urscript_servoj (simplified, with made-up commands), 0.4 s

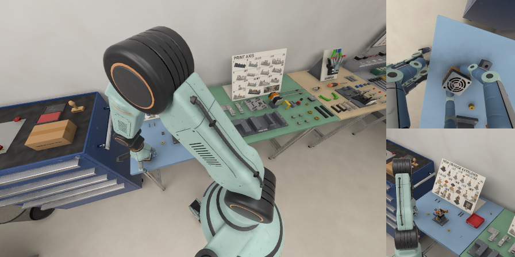R joints -25 30 116 -7 27 69, 384 188 24, 1 0 -100, 79 -62 0, 63, tips 0 -60 146, 26 14 147, -26 14 147. Torso joints 287. Base. Camera 28 164 678, 45 -36 -82, -63 -77 0
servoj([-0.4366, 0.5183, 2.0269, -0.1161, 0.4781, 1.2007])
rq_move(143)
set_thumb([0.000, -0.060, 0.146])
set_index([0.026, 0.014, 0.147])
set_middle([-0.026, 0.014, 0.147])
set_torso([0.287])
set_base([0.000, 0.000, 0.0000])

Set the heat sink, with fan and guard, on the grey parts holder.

servoj([-0.4365, 0.5200, 2.0267, -0.1168, 0.4765, 1.2013])
rq_move(133)
set_thumb([0.000, -0.060, 0.147])
set_index([0.031, 0.017, 0.147])
set_middle([-0.031, 0.016, 0.147])
